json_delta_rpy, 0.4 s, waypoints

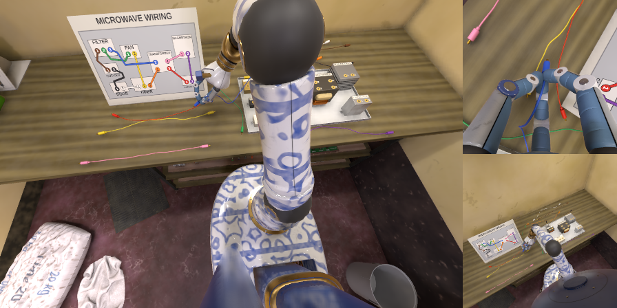R 449 192 949, -12 56 -82, 99 13 -5, 0, tips 0 -3 148, 11 7 145, -4 6 150. Base. Head -7 66. Camera -1 144 1455, 41 -5 -91, -12 -99 0

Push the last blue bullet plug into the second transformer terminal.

{"arm": {"position": {"x": 8.2, "y": -63.1, "z": 14.9}, "rotation": {"roll": -9.0, "pitch": 6.9, "yaw": -27.5}, "thumb": {"thumb_x": 0.0, "thumb_y": 8.5, "thumb_z": -4.4}, "index": {"index_x": -3.2, "index_y": -2.2, "index_z": -1.2}, "middle": {"middle_x": 12.2, "middle_y": -11.1, "middle_z": -8.1}}, "base": {"forward": 0.0, "left": 0.1, "turn_left": 0.0}}
